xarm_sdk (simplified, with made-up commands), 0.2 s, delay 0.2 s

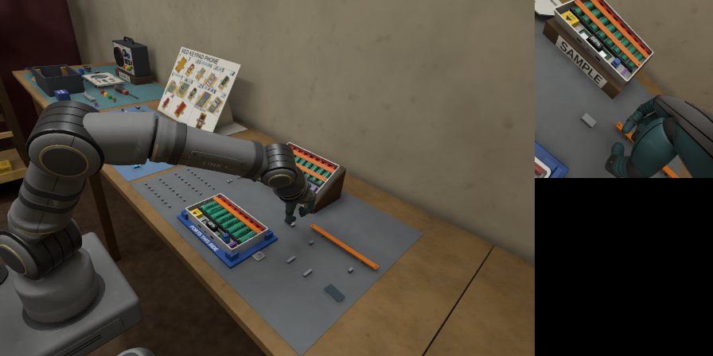R 509 -234 56, 0 6 -100, 100 -2 0, 8, tips 14 25 91, 15 54 92, 5 36 62. Base. Camera 51 -585 508, 60 61 -52, 73 -68 6
arm.set_servo_cartesian([508.8, -234.0, 55.8, -179.7, -3.2, 88.9])
arm.set_gripper_position(79)
arm.move_thumb(14.3, 25.0, 90.8)
arm.move_index(14.7, 53.9, 91.6)
arm.move_middle(5.4, 36.4, 62.0)
base.move(0.0, 0.0, 0.0)

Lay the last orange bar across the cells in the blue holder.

arm.set_servo_cartesian([558.4, -316.7, 45.5, -179.9, -0.4, 89.9])
arm.set_gripper_position(81)
arm.move_thumb(14.2, 25.0, 90.8)
arm.move_index(14.7, 53.6, 91.6)
arm.move_middle(5.4, 36.5, 61.7)
base.move(0.0, 0.1, 0.0)
